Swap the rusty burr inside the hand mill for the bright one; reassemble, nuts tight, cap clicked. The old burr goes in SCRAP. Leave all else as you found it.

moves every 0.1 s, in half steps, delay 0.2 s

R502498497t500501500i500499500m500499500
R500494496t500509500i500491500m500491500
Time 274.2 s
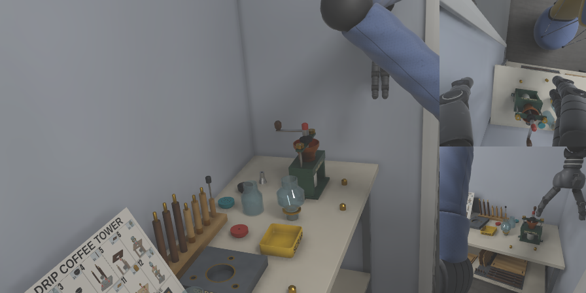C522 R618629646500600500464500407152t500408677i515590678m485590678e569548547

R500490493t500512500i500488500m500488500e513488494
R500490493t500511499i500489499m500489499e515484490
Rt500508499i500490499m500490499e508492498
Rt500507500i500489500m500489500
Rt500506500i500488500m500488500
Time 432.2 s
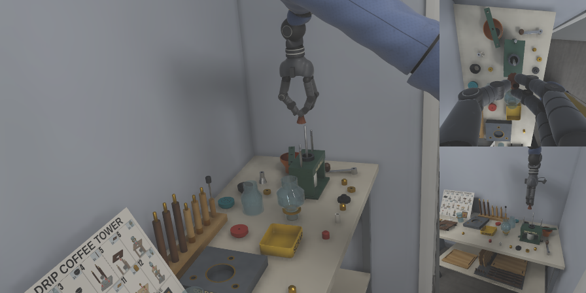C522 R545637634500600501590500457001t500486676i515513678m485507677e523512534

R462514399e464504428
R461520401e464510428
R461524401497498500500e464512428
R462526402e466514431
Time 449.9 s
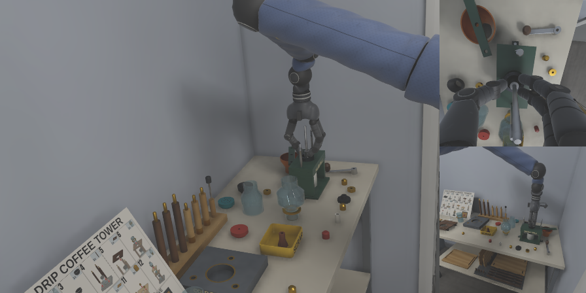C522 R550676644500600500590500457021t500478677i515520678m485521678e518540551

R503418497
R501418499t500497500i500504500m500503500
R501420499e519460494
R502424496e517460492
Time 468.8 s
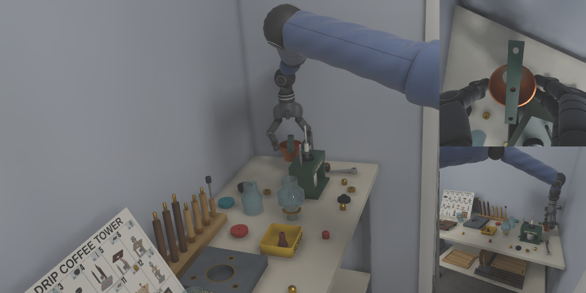C522 R541686682500600500599500487082t500445676i515550678m485550678e537560578

R507408472499512499500
R507412464499512499500
R512416457499512499500
R512418451500514500500
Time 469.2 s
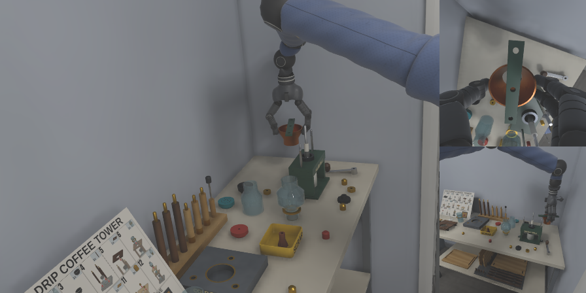C522 R542668678500600500598500479082t500445676i515550678m485550678e535546573

R514420447500514500500
R515424443499514499500
R516428437499514499500
R517434433499512499500e492452459
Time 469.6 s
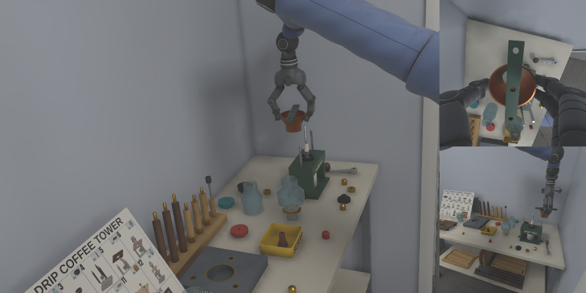C522 R544651667499600501595501470082t500445676i515550678m485550678e531533562

R519440429499512499500
R519450426499512499500
R519472431499508499500
R515498443499506499500
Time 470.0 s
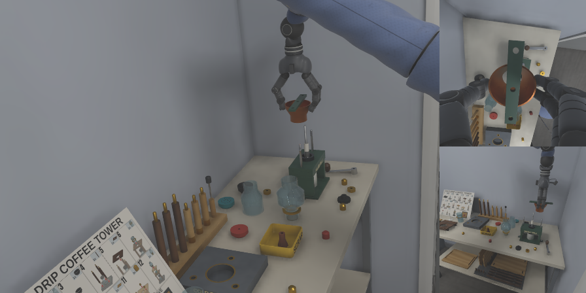C522 R548638653499600501592501461082t500445676i515550678m485550678e528521550

R511528465
R506550486
R504558496
R503556497
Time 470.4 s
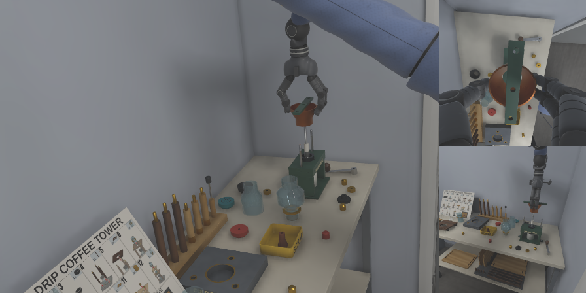C522 R551641643500600501590500457082t500445676i515550678m485550678e523519541

R503540494
R503524494
R502510496
hold
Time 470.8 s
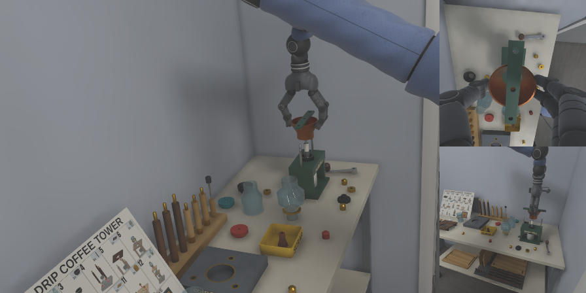C522 R550652644500600500590500457082t500445676i515550678m485550678e520526544

hold
hold
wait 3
R503500497
R503506497
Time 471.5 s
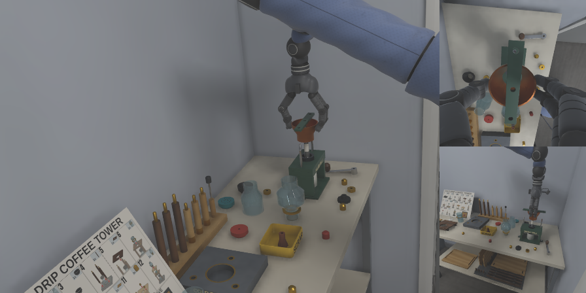C522 R550654643500600500590500457082t500445676i515550678m485550678e519528545

R502510496
R502512496e506510516
R503512497
R503510497
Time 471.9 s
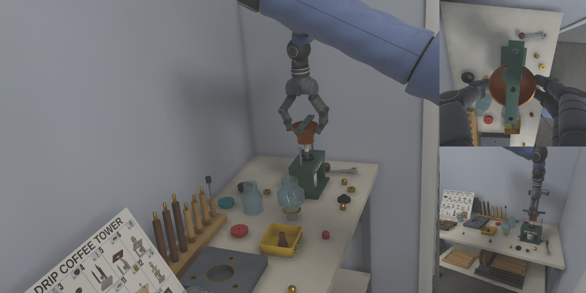C522 R550656643500600500590500457082t500445676i515550678m485550678e519529545

hold
R502498496
hold
hold
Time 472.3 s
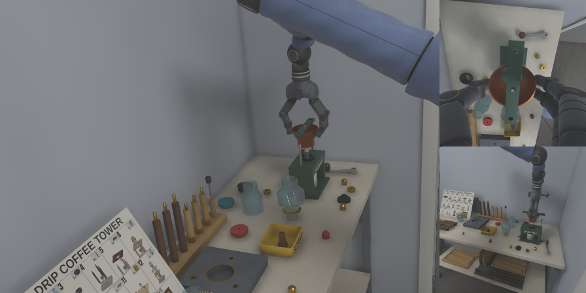C522 R550659643500600500590500457082t500445676i515550678m485550678e519530546

hold
R501508499
R503522497
R504528499
R503526500
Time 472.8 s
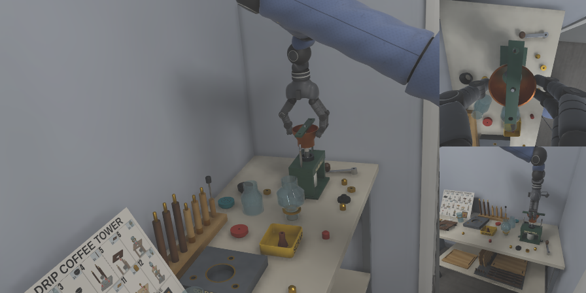C522 R550659643500600500590500457082t500445676i515550678m485550678e519530546

R503520497
R502514496
R503510497
R501508499
